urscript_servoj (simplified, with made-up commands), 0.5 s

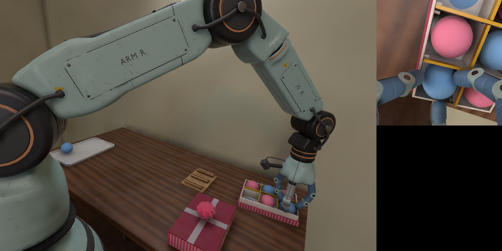R joints 37 48 78 8 47 -36, 461 -359 47, 1 0 -100, 99 -10 1, 39, tips 0 -28 147, 23 13 146, -25 14 147. Torso joints 260. Base. Camera -124 -356 435, 80 50 -33, 55 -83 7
servoj([0.6371, 0.8385, 1.3641, 0.1324, 0.8164, -0.6214])
rq_move(184)
set_thumb([0.000, -0.028, 0.147])
set_index([0.023, 0.013, 0.146])
set_middle([-0.025, 0.014, 0.147])
set_torso([0.260])
set_base([0.000, 0.000, 0.0000])

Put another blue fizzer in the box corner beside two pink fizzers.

servoj([0.6068, 0.7317, 1.4836, 0.1294, 0.8006, -0.6038])
rq_move(180)
set_index([0.025, 0.015, 0.147])
